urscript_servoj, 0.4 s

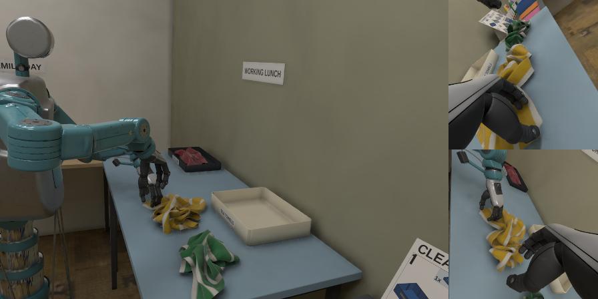R joints 80 81 -79 127 80 -51 8, 413 -272 171, 0 0 -100, 76 65 0, 44, tips 15 17 124, 21 77 125, 4 76 125. L joints 40 13 -51 96 41 -70 -7, 445 -25 21, 0 0 -100, -47 88 0, 44, tips 15 -17 124, 21 -76 126, 4 -77 126. Torso joints 345. Base. Camera 207 -1276 551, 39 89 -24, 92 -38 5
servoj([1.3969, 1.4087, -1.3831, 2.2246, 1.4017, -0.8883, 0.1432]) # right
rq_move(137) # right
set_thumb([0.015, 0.017, 0.124]) # right
set_index([0.021, 0.077, 0.125]) # right
set_middle([0.004, 0.076, 0.125]) # right
servoj([0.6966, 0.2339, -0.8979, 1.6805, 0.7108, -1.2213, -0.1302]) # left
rq_move(137) # left
set_thumb([0.015, -0.017, 0.124]) # left
set_index([0.021, -0.076, 0.126]) # left
set_middle([0.004, -0.077, 0.126]) # left
set_torso([0.345])
set_base([0.000, 0.000, 0.0000])

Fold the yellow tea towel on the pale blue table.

servoj([0.6914, 0.2346, -0.8996, 1.6732, 0.7078, -1.2103, -0.1349]) # left
set_index([0.022, -0.076, 0.126]) # left
